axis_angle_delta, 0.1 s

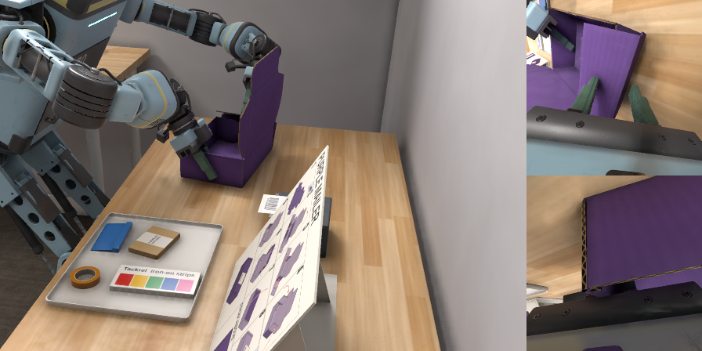R 501 -176 27, 56 -7 -82, 14 99 1, 13. L 529 91 79, -8 -70 -71, 8 70 -71, 49. Base. Camera 815 -1403 656, -14 88 -45, 98 18 4

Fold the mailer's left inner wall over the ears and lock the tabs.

right position: 0.2 -0.1 -1.1; rotation: -0.46 -0.82 -0.33 1.4
left position: 0.0 -1.6 0.4; rotation: 0.62 0.79 0.00 0.4; gripper: 4.2
base: 0.0 0.0 0.0
